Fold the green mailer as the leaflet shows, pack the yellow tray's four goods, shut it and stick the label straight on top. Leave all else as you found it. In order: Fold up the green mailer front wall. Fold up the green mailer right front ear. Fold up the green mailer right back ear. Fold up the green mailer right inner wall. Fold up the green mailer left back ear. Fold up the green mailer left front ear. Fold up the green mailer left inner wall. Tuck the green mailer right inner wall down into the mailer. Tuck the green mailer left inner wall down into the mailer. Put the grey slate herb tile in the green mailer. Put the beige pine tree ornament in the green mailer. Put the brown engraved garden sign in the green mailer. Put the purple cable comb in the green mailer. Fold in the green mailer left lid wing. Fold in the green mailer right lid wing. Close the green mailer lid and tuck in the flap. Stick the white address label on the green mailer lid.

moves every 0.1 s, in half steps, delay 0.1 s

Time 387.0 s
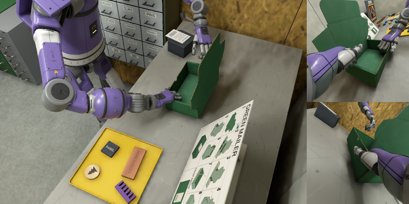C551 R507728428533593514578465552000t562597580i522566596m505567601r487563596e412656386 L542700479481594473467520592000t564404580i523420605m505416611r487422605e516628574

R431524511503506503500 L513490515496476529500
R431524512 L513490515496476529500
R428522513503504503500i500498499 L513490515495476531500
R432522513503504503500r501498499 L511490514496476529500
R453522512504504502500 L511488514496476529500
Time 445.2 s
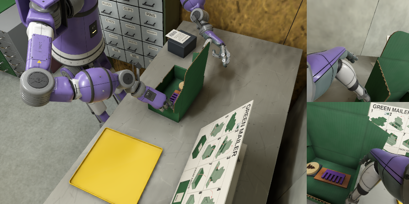C551 R500708416523591534584499445070t515487622i515600625m506543575r490540566e406639379 L555690458474563427410512543096t515513623i524394624m506393626r490460566e520630564

hold
hold
Ri499492501
Ri499493501
hold
hold
hold
Ri499491502
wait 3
Ri499491502
hold
Re493526506
Re485544509
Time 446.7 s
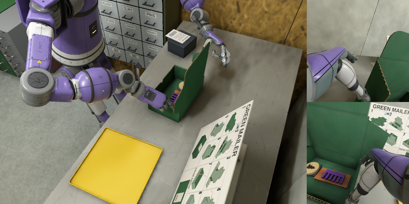C551 R500708416523591534584499445070t515487622i515600625m506543575r490540566e406639379 L555690458474563427410512543096t515513623i524394624m506393626r490460566e520630564

Re481554513
Re480556515
Re481556518
Ri499492501e480556520
Re481556522
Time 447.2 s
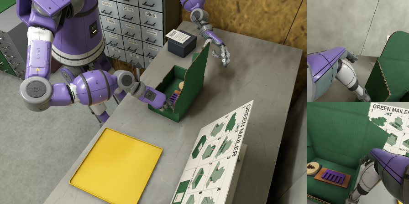C551 R500708416523591534584499445070t515487622i515600625m506543575r490540566e401649381 L555690458474563427410512543096t515513623i524394624m506393626r490460566e520630564

Re481558527
Re482560529
R500520500i499491502e485560533
Re485562537
Re485564542
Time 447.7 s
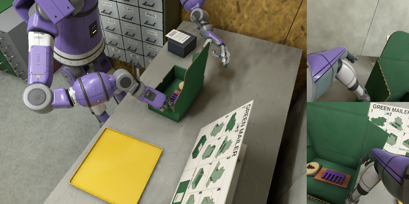C551 R500708416524591534584499445070t515487622i515600625m506543575r490540566e397662387 L555690458474563427410512543096t515513623i524394624m506393626r490460566e520630564

Re487564547
Re489564552
R497520501e492548541
hold
hold
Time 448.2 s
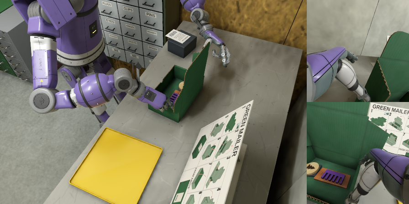C551 R500708416524591534584499445070t515487622i516600625m506543575r490540566e394675397 L555690458474563427410512543096t515513623i524394624m506393626r490460566e520630564

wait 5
Ri498491501
hold
hold
hold
R495496498503502499500 L500500509508510510500
R489474491511500496500 L500500520519518517500
R476456471521500488500t498503500 L500500529523522522500
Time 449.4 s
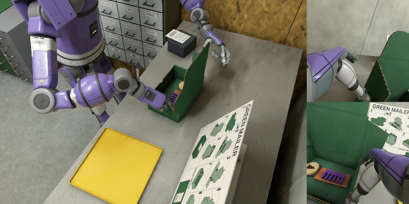C551 R499707415524591535583499445065t514490623i514596625m506543575r490540566e394675397 L554690459470564429411509545096t515513623i524394624m506393626r490460566e520631565

R462452448527500484500t502497501i501510499 L494498528522524519500
R455460429532500482500t502496500i501513498 L483506527521518516500
R460466420531500481500i501511498 L475510526520512509500
R481478436522500486500t501499500 L473512521515502500500
R506488463511498494500 L473512512507496494500
